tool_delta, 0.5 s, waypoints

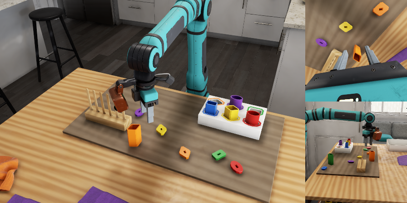R -43 637 800, 0 100 0, 37 0 -93, 52. Camera 1652, -2 59 81, 100 4 0

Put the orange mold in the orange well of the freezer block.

R448491529500500485500
